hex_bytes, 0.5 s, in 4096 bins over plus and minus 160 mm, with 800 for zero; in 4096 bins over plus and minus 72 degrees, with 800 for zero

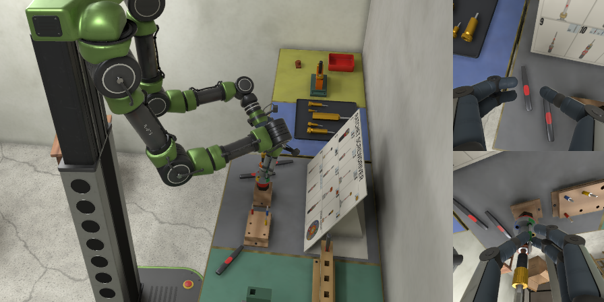R 129 1208 1425, -16 98 10, -31 4 -95, 3, tips 0 -7 145, 12 17 146, -12 9 146. L 169 1240 1635, 57 82 -2, -4 0 -100, 32, tips 0 25 130, 12 -24 131, -12 -24 131. Base. Camera 2223, -1 62 78, 100 2 0

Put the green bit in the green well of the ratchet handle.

8057FD821800800800FFF800800800800800800800800800800800800800800800BF2800800800800800800800800800800800800
